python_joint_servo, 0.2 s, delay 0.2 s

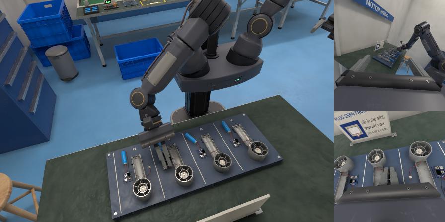R joints -11 54 -73 105 112 62 -113, 541 -425 24, 75 10 -66, 2 -99 -13, 5. L joints 40 6 0 118 64 88 56, 379 232 246, 41 -91 -7, -88 -42 21, 110. Torso joints 445. Base. Camera 832 -475 575, -67 15 -72, 28 96 -6
right.servo_j([-0.193, 0.951, -1.276, 1.826, 1.950, 1.085, -1.970])
right.gripper.move(0.005)
left.servo_j([0.703, 0.108, 0.003, 2.063, 1.122, 1.537, 0.986])
left.gripper.move(0.110)
torso.move(0.445)
base.move(0.000, 0.000, 0.000)

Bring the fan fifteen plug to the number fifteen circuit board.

right.servo_j([-0.193, 0.965, -1.244, 1.909, 2.150, 1.110, -2.187])
